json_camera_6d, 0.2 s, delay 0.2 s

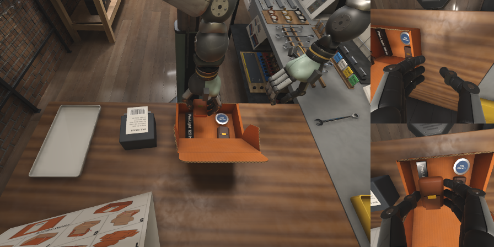R 52 -58 587, -3 52 85, 100 2 2, 43, tips 0 -31 145, 23 29 146, 0 29 147, -23 29 147. L 308 -85 568, -26 61 75, 96 16 21, 29, tips 0 24 145, 23 -23 146, 0 -23 146, -23 -23 147. Base. Camera 612, 2 -52 -86
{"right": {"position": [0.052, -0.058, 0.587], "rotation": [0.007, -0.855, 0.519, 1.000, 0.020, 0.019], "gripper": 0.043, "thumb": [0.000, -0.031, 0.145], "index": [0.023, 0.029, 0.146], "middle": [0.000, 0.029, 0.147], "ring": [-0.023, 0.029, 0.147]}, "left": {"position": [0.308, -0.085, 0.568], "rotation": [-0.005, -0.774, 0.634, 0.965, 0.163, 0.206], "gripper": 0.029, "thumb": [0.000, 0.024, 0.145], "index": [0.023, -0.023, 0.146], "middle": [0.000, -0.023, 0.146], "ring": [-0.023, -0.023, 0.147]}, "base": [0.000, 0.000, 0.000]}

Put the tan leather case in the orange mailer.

{"right": {"position": [0.079, -0.003, 0.622], "rotation": [0.006, -0.853, 0.523, 1.000, 0.015, 0.013], "gripper": 0.028, "thumb": [0.000, -0.018, 0.141], "index": [0.023, 0.022, 0.145], "middle": [0.000, 0.023, 0.145], "ring": [-0.023, 0.022, 0.145]}, "left": {"position": [0.307, -0.085, 0.568], "rotation": [-0.005, -0.774, 0.633, 0.965, 0.163, 0.207], "gripper": 0.029, "thumb": [0.000, 0.024, 0.145], "index": [0.023, -0.022, 0.146], "middle": [0.000, -0.022, 0.146], "ring": [-0.023, -0.022, 0.147]}, "base": [0.000, 0.000, 0.000]}
